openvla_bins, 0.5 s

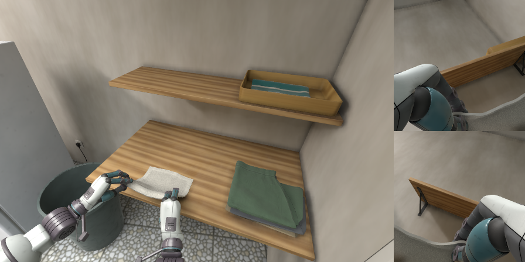R -100 255 724, -5 -18 98, 8 -98 -17, 0, tips 21 47 155, 29 66 155, 5 63 155. L -292 212 778, 61 -3 79, -24 94 23, 0, tips 22 -45 154, 31 -64 155, 6 -61 155. Base. Camera 1504, 2 -82 -57

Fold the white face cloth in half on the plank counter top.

134 81 111 91 121 139 0 128 128 128 128 128 128 128 128 128 133 81 111 92 119 137 0 128 128 128 128 128 128 128 128 128 128 128 128
